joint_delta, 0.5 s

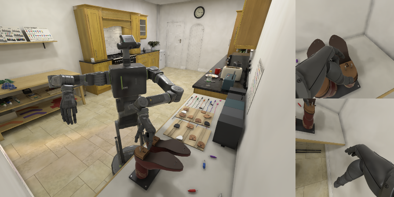R joints 98 108 -81 136 -98 71 -150, 300 -399 326, 0 0 -100, 100 1 0, 96, tips 15 -12 123, 21 106 124, 4 106 125, -13 107 122, -28 104 102. L joints 77 11 -82 88 30 -81 121, 576 -62 249, 30 -45 -84, -84 -54 -1, 48, tips 15 -4 125, 14 -88 126, 6 -45 63, -10 -43 56, -22 -42 51. Torso joints 396. Base. Camera 1094 -216 778, -85 30 -44, 34 94 0

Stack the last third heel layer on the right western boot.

L523668542668572399505504t500502500i500495500m500502511r500502508l501502506 B500500500
